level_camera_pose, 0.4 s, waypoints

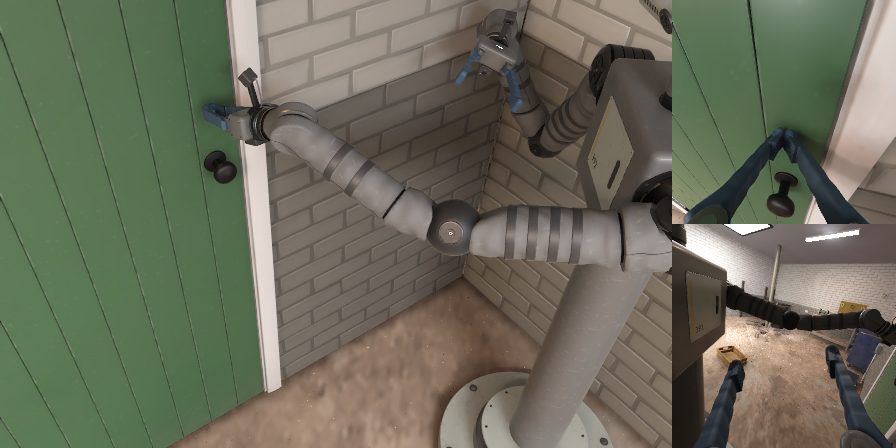R 351 774 1215, -23 7 -97, -91 -36 19, 124. L -238 775 1115, -72 30 62, 68 16 71, 0. Camera 1934, 2 70 71, 100 -2 0
R588693554477507403409464519124 L440694529428530562568516571000

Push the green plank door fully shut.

L454694514428531562568516571040
